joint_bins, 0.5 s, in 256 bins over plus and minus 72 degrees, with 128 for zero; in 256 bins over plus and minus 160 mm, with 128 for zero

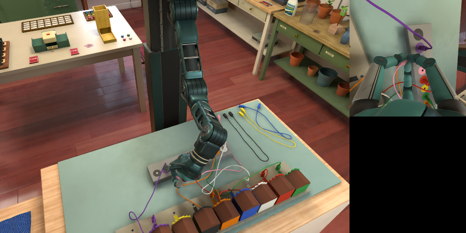R joints 14 47 57 -34 -82 -170, 564 -240 914, -40 -30 -87, -77 62 15, 7, tips 0 -13 152, 6 3 153, -13 7 152. Torso joints 664. Base. Camera 1028 -444 1708, -66 28 -70, 39 92 0

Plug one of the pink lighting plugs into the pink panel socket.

127 108 188 119 109 160 0 128 129 127 126 127 126 130 127 126 128 128 128 128
